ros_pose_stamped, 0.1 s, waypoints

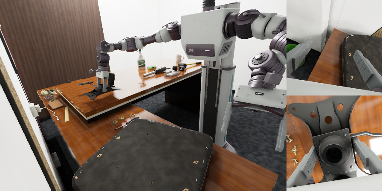R 540 -535 71, 28 1 -96, 0 -100 -1, 81. L 568 418 172, 78 16 -60, 20 -98 0, 104. Camera 955 507 440, -56 -73 -39, -77 64 -10
right_pose: {position: {x: 0.5397, y: -0.5354, z: 0.0713}, orientation: {x: -0.990, y: -0.001, z: -0.139, w: 0.003}}
right_gripper: {position: 0.0808}
left_pose: {position: {x: 0.5681, y: 0.4179, z: 0.1720}, orientation: {x: -0.891, y: -0.091, z: -0.443, w: 0.045}}
left_gripper: {position: 0.1040}

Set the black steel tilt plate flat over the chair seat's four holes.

right_pose: {position: {x: 0.5385, y: -0.5341, z: 0.0764}, orientation: {x: -0.990, y: 0.000, z: -0.142, w: 0.001}}
right_gripper: {position: 0.0714}
left_pose: {position: {x: 0.5677, y: 0.4185, z: 0.1712}, orientation: {x: -0.891, y: -0.093, z: -0.441, w: 0.045}}
